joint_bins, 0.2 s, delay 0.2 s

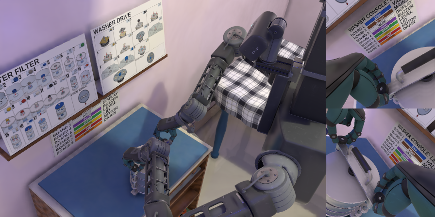R joints 93 40 -120 122 35 -59 92, 467 -91 198, 0 0 -100, 98 20 0, 19, tips 14 29 124, 25 62 126, 6 64 125, -10 40 63. L joints 59 42 -80 111 33 -68 61, 524 90 197, 0 1 -100, -97 24 0, 20, tips 16 -29 124, 24 -65 125, 6 -65 125, -10 -40 63. Torso joints 456. Base. Camera 156 933 1390, 23 -69 -68, -93 -37 7

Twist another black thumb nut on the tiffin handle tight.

117 111 142 112 149 88 173 11 128 128 128 128 128 128 128 128 128 128 128 127 142 129 117 112 190 151 38 13 128 128 128 128 129 128 128 129 128 128 128 127 128 128 128 128
